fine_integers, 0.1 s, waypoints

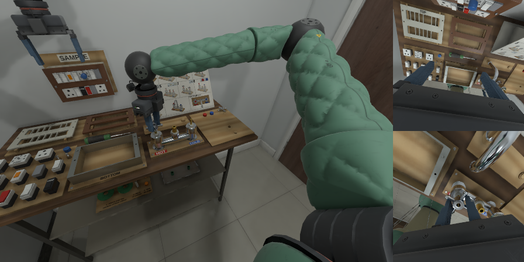R 612 -58 967, 0 0 -100, 72 -70 0, 31. L 828 187 1176, 0 0 -100, 0 -100 0, 110. Base. Head -23 38. Camera 143 -33 1293, 72 -31 -62, -39 -92 0
61239,-5792,96672,28935,12227,-12,3149,82751,18677,117590,-31405,-2,39,11000,0,0,0,-4015,6632

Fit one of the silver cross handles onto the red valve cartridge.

61212,-5775,95148,28977,12093,4,2016,82765,18689,117580,-31402,-3,24,11000,8,-60,4,-3909,6619
